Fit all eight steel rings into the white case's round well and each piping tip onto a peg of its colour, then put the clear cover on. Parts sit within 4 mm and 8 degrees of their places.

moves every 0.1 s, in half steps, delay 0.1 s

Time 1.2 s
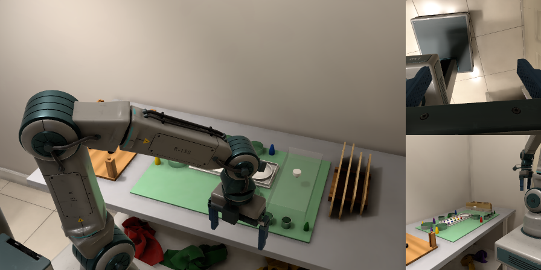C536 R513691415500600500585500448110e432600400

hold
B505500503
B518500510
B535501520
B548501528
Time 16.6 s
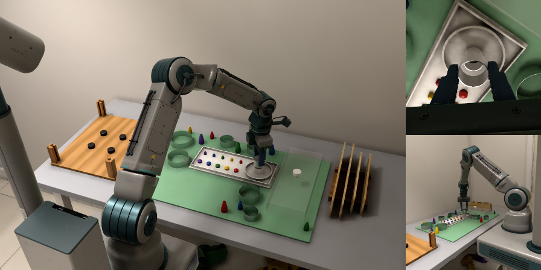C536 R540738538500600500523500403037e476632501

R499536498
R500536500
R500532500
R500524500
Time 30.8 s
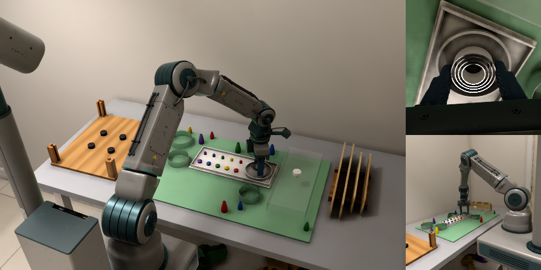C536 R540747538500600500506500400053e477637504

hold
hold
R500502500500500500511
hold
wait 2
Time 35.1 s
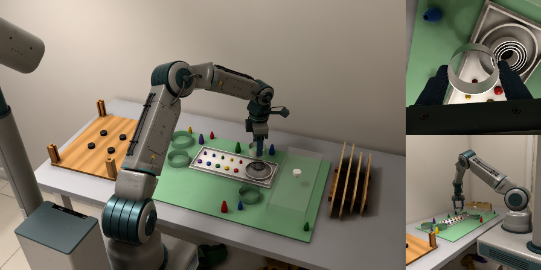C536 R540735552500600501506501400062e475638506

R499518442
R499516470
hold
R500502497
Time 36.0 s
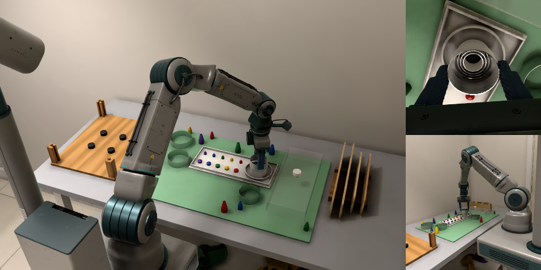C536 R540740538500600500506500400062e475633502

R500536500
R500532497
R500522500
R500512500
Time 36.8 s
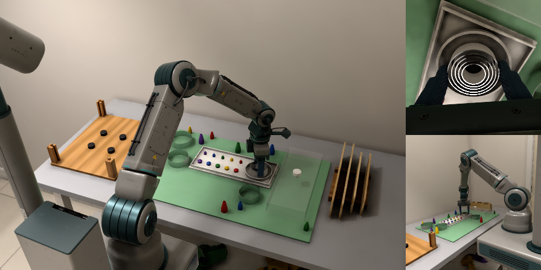C536 R540747538500600500506500400062e477637504

hold
hold
R500488500
R500470500
R496452485
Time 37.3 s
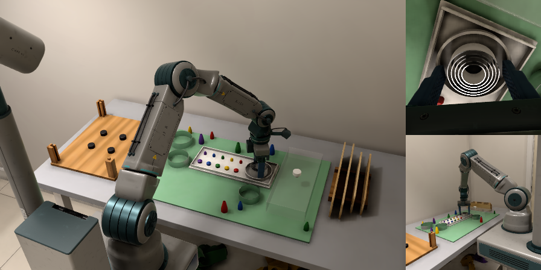C536 R540747538500600500506500400073e477637504

R486442457
R476452429500500500518e472442456
R467472410e473444452
R464494403e479450453
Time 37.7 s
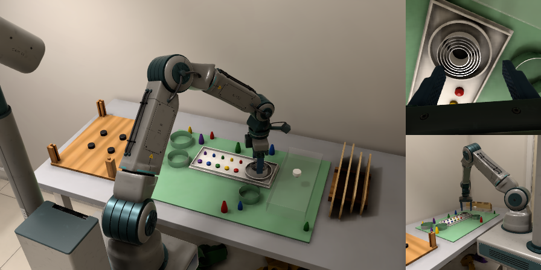C536 R537737531501600501506501400074e473628498

R467504403
R472510419
R480516447
R488514473
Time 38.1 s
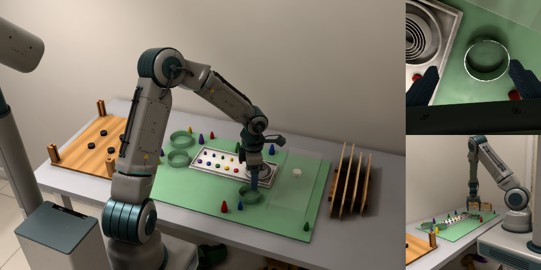C536 R531737513501600501506501400091e470619488

R497508490
hold
hold
hold
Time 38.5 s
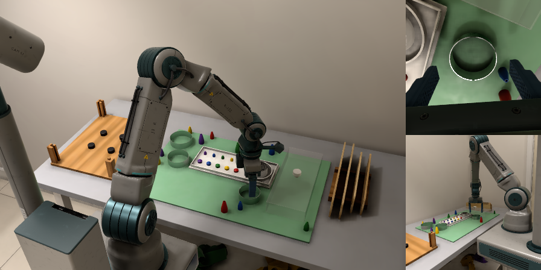C536 R529739509501600500506500400091e470618487

R498514501
R500528503
R501542502
R502544499
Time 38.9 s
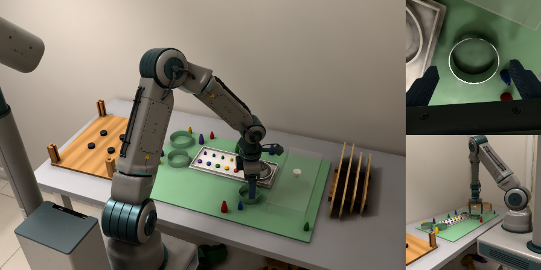C536 R529742509500600500506500400091e471619489

R499536498
R500524500
hold
R500504500
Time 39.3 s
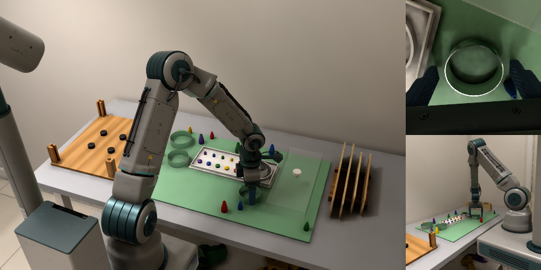C536 R529749509500600500506500400091e474623492

R500500500
R500500500500500500460
R500500500500500500460
R500500500500500500460
R500500500500500500490
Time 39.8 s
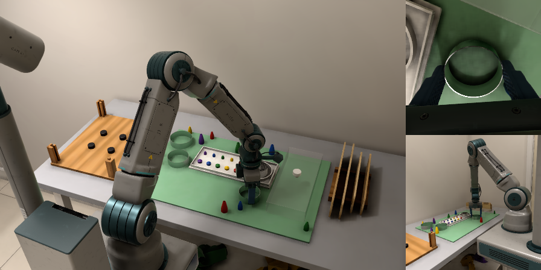C536 R529749509500600500506500400070e475623492

R500490500500500500490
R501472502500500500490
R506450516
R515432540
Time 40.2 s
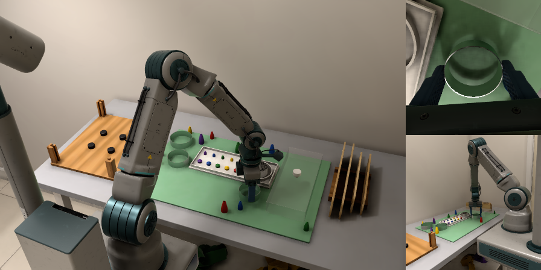C536 R529746510501600500506500400070e474622491

R523438566
R531460588
R535488599
R535504599e516554554
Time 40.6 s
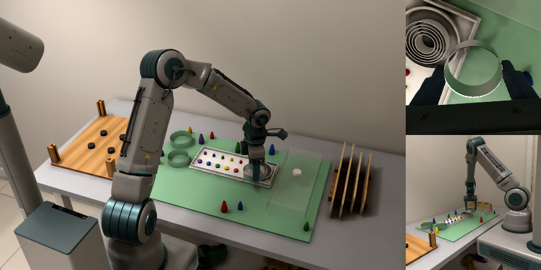C536 R535735524500600500506500400070e471622492

R528512578
R519516552
R510514525
R503508510
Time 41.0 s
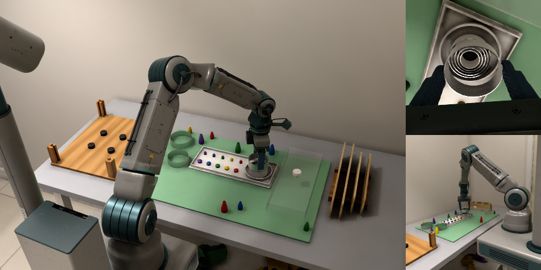C536 R540738538500600500506500400070e474632501

hold
hold
hold
R502512499
R502524499
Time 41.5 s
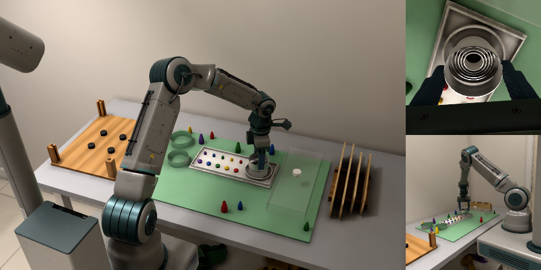C536 R540738538500600500506500400070e474633502

R502534499
R500534500
R500530500
R500524500
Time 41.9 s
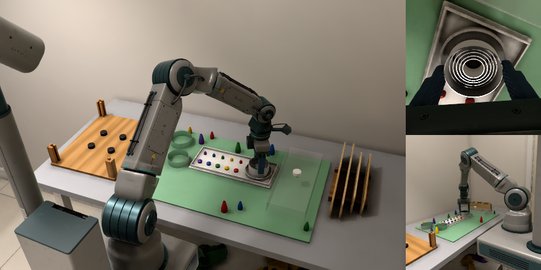C536 R540743538500600500506500400070e476635504

hold
hold
hold
R500500500500500500511
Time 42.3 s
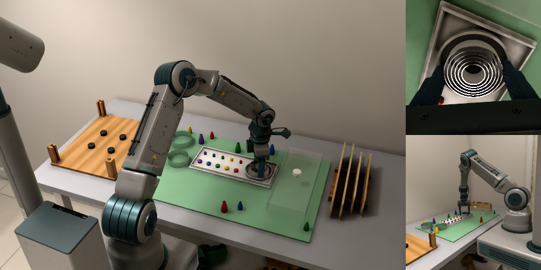C536 R540747538500600500506500400070e477637505

hold
hold
hold
R499488498
R499466498
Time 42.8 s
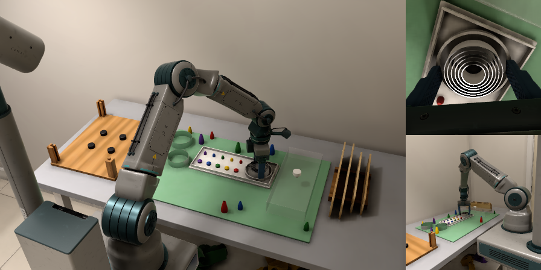C536 R540747538500600500506500400081e477637505

R477448506
R440446518
R404460528
R389476532
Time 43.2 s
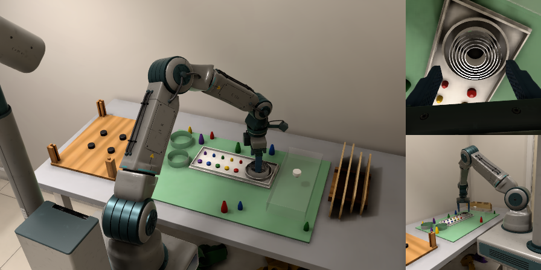C536 R535739540500600501506500400081e472631502

R385490533498500501518e424478495
R383496531e427484496
R382500533e428486494
R385498533
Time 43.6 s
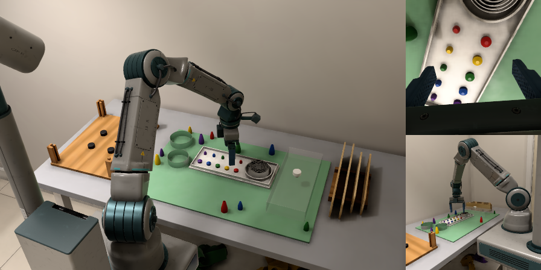C536 R515736546500600500506500400098e457626501

R385500533
R383502534
R385504533
R389506532
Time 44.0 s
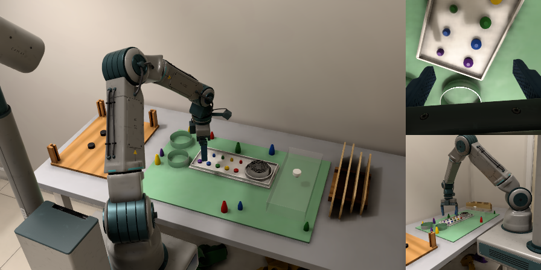C536 R489736553500600500506500400099e444624499

R407510525
R434514518
R465512511
R485508504
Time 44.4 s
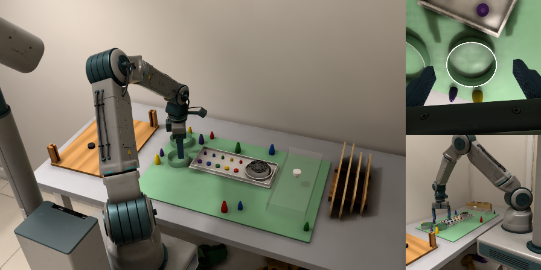C536 R470738559500600500506500400099e434625499

hold
hold
hold
R500512500
R500528500
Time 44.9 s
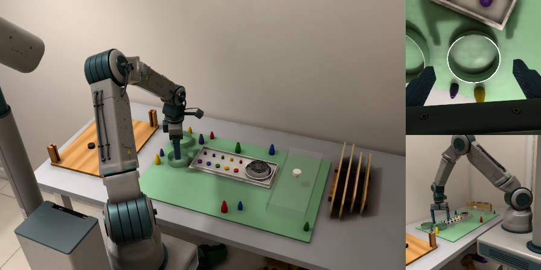C536 R468739559500600500506500400099e433625499

R500542500
R500544500
R499536498
R500524500
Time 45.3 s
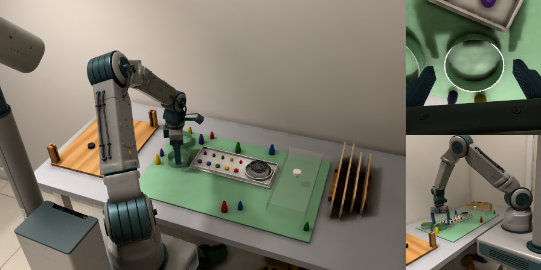C536 R468745559500600500506500400099e434629503

R502512499e494508505
hold
R500500500
R500498500502500499460
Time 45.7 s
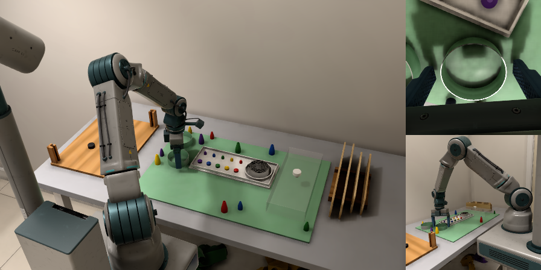C536 R468749559500600500506500400099e433631504

R501500502500500500460
R500500500500500500460
R500500500500500500490
R500496500500500500490
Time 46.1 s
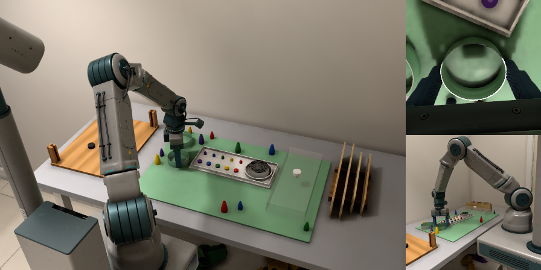C536 R468749559500600500506500400078e433631504

R500478500500500500490
R504456499
R526434491
R553426485
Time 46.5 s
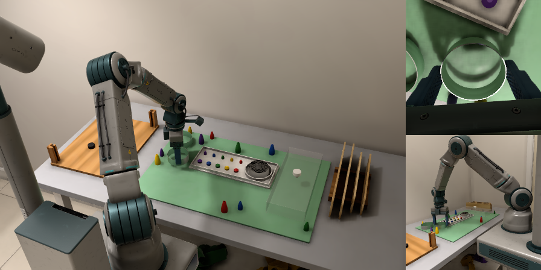C536 R468747559500600500506500400078e433628502

R582440477
R598462471
R610482469
R610492469
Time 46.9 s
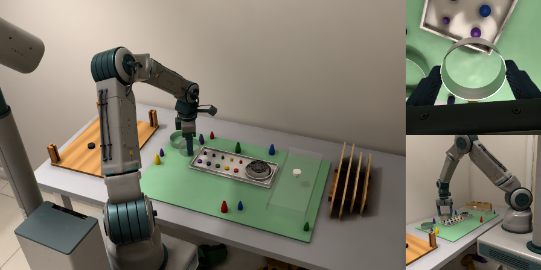C536 R482733555500600500506500400078e440623497

R611496468
R610498469
R611500468e557514513
R611502468
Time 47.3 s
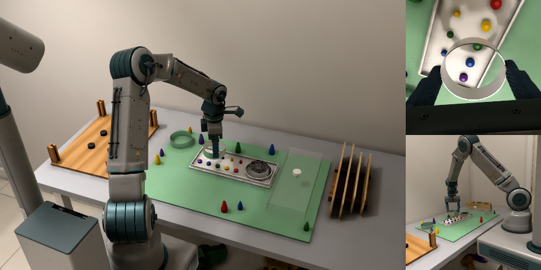C536 R504732549500600500506500400078e452623498

R610502469
R610504469
R605510470
R595518474
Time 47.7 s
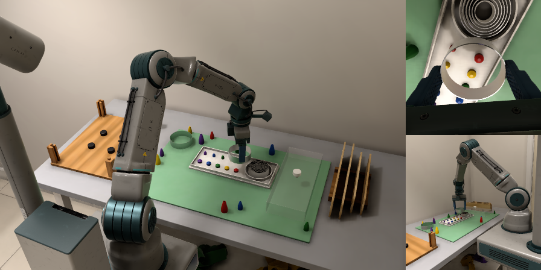C536 R526733542500600500506500400078e465627500

R561526483
R526530491
R504520499
R498510501
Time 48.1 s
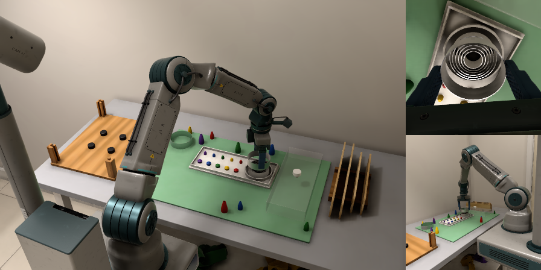C536 R540737538500600500506500400078e474632501

hold
hold
hold
R502510499
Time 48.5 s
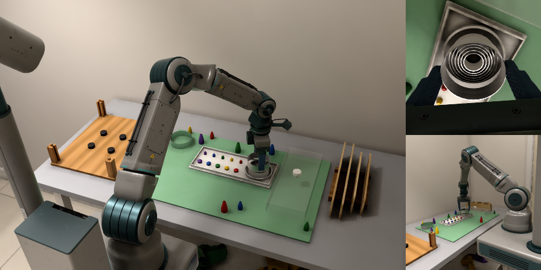C536 R540739538500600500506500400078e475633502

R502522499
R502534499
R500534500
R500530500
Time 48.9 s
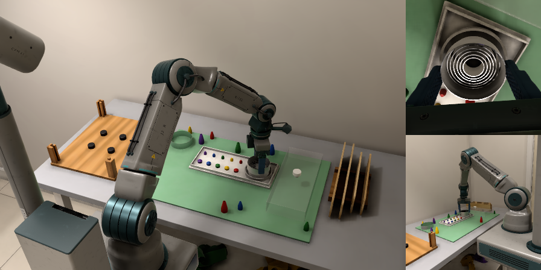C536 R540742538500600500506500400078e476634503

R500522500
R500512500
hold
R500500500
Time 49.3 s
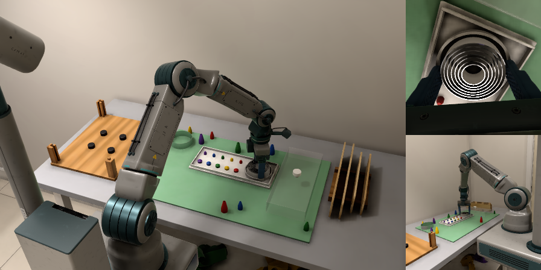C536 R540747538500600500506500400078e477637504

hold
hold
R500500500500500500511
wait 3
R500488500
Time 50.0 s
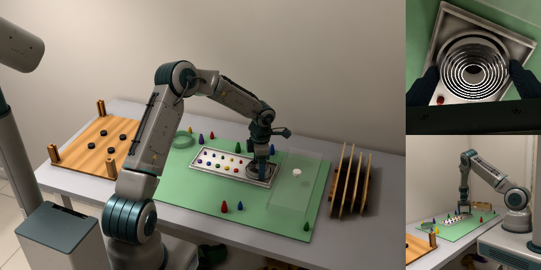C536 R540747538500600500506500400089e477637504

R500466500
R480448514
R447448536e449476498
R418460557
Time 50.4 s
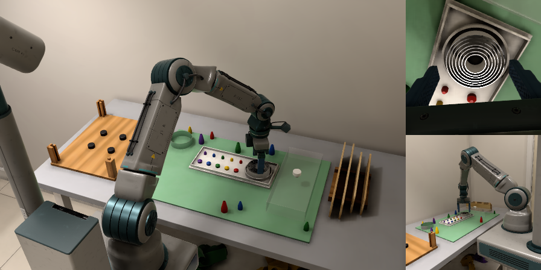C536 R538740540500600500506500400089e475634503

R404476566
R403488567
R403498567
R402500570500500500518
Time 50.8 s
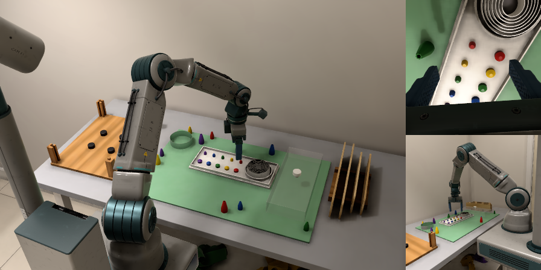C536 R519736553500600500506500400089e462631504

R401500569
R401500569
R401500569e446520519
R402500570e446524519
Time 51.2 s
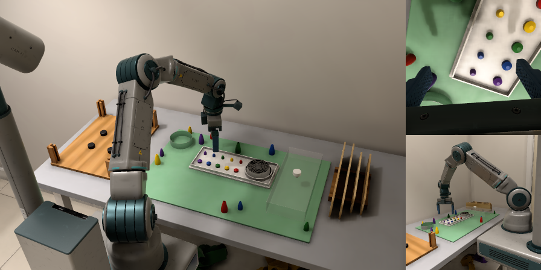C536 R499736567501600500506500400107e451633508

R401502569e448526519
R404502569
R406506565
R421510555
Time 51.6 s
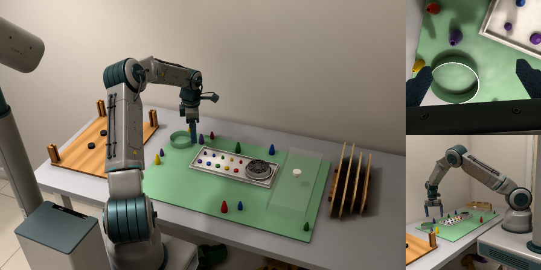C536 R480736581501600500506500400107e441638512

R444516539
R471514521
R489506509
hold
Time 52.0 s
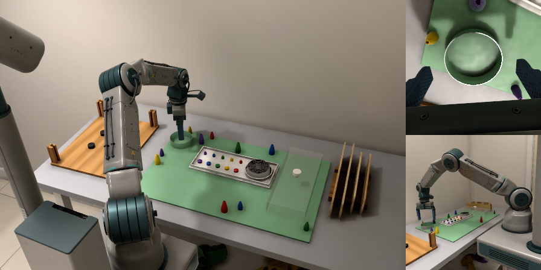C536 R469739589500600500506500400107e436644515

hold
hold
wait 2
R500514500
R499530498
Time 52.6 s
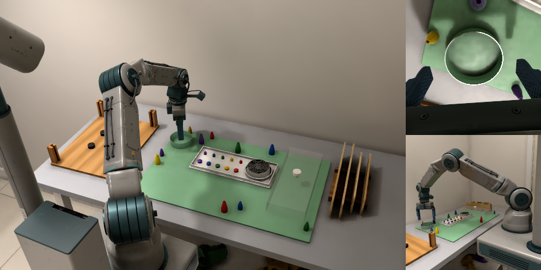C536 R469739589500600500506500400107e436644515

R499544498
R500544500
R500536500
R498526501
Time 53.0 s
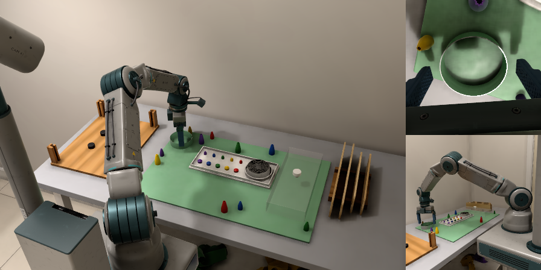C536 R469747588500600500506500400107e436647517

hold
R500504500
hold
R500500500500500500460
R500500500500500500460
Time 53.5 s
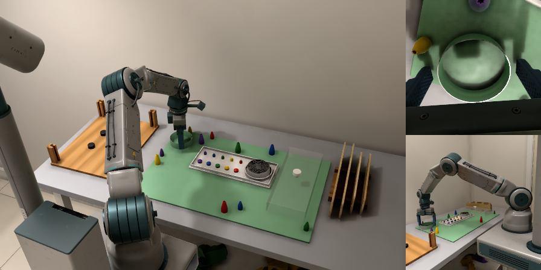C536 R469749589500600500506500400107e437649518

R500500500500500500460
R500500500500500500490
R500486500500500500490
R500464500500500500490
